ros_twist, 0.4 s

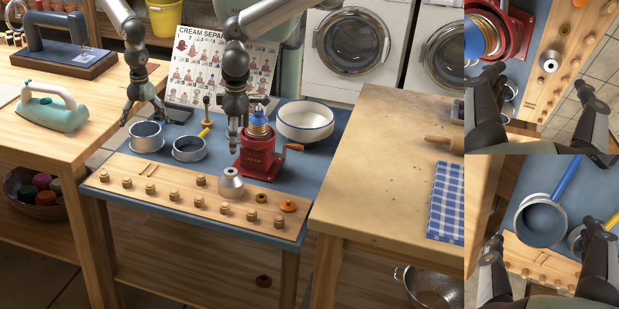R 457 -264 96, 0 0 -100, -58 82 1, 126, tips 0 -76 145, 23 74 146, 0 74 147, -23 74 146. L 565 109 190, -3 -1 -100, 97 26 -3, 115, tips 0 67 145, 23 -65 147, 0 -66 146, -23 -65 147. Base. Camera 1735 573 1010, -76 -31 -58, -37 93 -1

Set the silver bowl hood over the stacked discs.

right_twist: {linear: {x: 0.000, y: 0.000, z: 0.000}, angular: {x: 0.00, y: 0.00, z: 0.00}}
right_gripper: {position: 0.126}
right_thumb: {thumb_x: 0.000, thumb_y: 0.000, thumb_z: 0.000}
right_index: {index_x: 0.000, index_y: 0.000, index_z: 0.000}
right_middle: {middle_x: 0.000, middle_y: 0.000, middle_z: 0.000}
right_ring: {ring_x: 0.000, ring_y: 0.000, ring_z: 0.000}
left_twist: {linear: {x: 0.061, y: -0.012, z: -0.174}, angular: {x: 0.03, y: -0.01, z: -0.41}}
left_gripper: {position: 0.115}
left_thumb: {thumb_x: 0.000, thumb_y: 0.000, thumb_z: 0.000}
left_index: {index_x: 0.000, index_y: 0.000, index_z: 0.000}
left_middle: {middle_x: 0.000, middle_y: 0.000, middle_z: 0.000}
left_ring: {ring_x: 0.000, ring_y: 0.000, ring_z: 0.000}
cmd_vel: {linear: {x: 0.000, y: 0.000}, angular: {z: 0.000}}
